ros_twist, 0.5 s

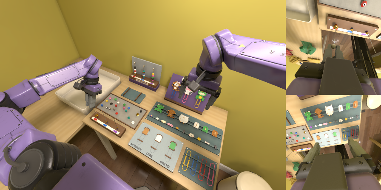R 488 39 286, 0 0 -100, 0 -100 0, 94. L 317 490 141, -42 -1 -91, 2 -100 0, 15. Base. Camera 118 42 654, 57 36 -74, 53 -85 0

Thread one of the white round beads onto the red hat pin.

right_twist: {linear: {x: 0.000, y: 0.000, z: 0.000}, angular: {x: 0.00, y: 0.00, z: 0.00}}
right_gripper: {position: 0.094}
left_twist: {linear: {x: 0.000, y: 0.000, z: -0.140}, angular: {x: 0.00, y: 0.00, z: 0.00}}
left_gripper: {position: 0.010}
cmd_vel: {linear: {x: 0.000, y: 0.000}, angular: {z: 0.000}}
